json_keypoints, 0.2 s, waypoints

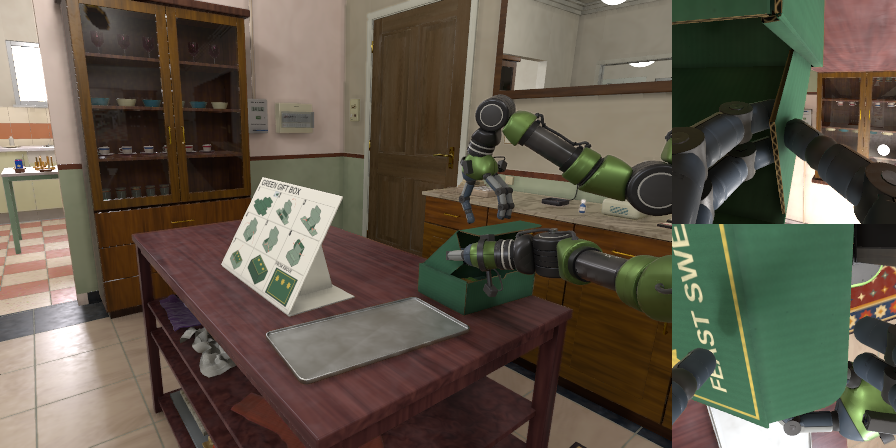R 510 37 223, -31 1 -95, -95 3 31, 81, tips 0 -50 145, 12 48 147, -12 49 146. L 514 119 132, 90 -28 -33, 33 94 8, 0, tips 0 7 144, 12 -8 147, -12 -5 146. Base. Camera -118 848 431, 83 -51 -24, -53 -85 1
{"right": {"points": [546.7, 35.9, 337.1, 557.7, 35.2, 207.4, 461.6, 38.5, 238.6], "thumb": [0.0, -49.6, 145.3], "index": [11.5, 48.3, 146.8], "middle": [-11.5, 48.8, 146.3]}, "left": {"points": [405.5, 152.7, 171.1, 516.9, 128.1, 132.7, 510.4, 109.2, 131.2], "thumb": [0.0, 6.9, 144.4], "index": [11.5, -8.2, 146.7], "middle": [-11.5, -5.3, 145.9]}, "base": [0.0, 0.0, 0.000]}

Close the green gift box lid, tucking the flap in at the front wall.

{"right": {"points": [545.6, 34.6, 313.9, 557.3, 33.9, 184.3, 461.3, 36.6, 214.8], "thumb": [0.0, -49.4, 145.9], "index": [11.5, 48.6, 146.7], "middle": [-11.5, 48.9, 146.2]}, "left": {"points": [405.4, 153.4, 170.5, 516.8, 128.2, 132.5, 510.3, 109.4, 131.1], "thumb": [0.0, -15.2, 132.4], "index": [11.5, 16.7, 131.8], "middle": [-11.5, 15.1, 134.4]}, "base": [0.1, 0.2, 0.001]}
